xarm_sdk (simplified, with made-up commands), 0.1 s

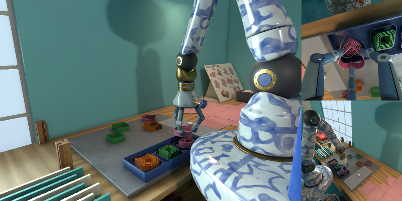R 348 -14 80, 0 0 -100, 63 78 0, 49, tips 0 -32 146, 28 16 146, -28 16 146. Base. Camera -122 499 354, 78 -59 -23, -61 -79 -3
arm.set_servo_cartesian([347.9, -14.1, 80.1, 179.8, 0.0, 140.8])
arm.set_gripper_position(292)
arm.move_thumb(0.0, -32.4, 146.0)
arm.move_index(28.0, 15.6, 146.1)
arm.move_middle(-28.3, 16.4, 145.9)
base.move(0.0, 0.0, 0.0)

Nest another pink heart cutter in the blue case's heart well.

arm.set_servo_cartesian([335.1, -11.9, 71.9, 179.9, 0.0, 151.8])
arm.set_gripper_position(204)
arm.move_thumb(0.0, -26.4, 144.4)
arm.move_index(19.8, 11.2, 143.7)
arm.move_middle(-19.8, 11.6, 143.3)
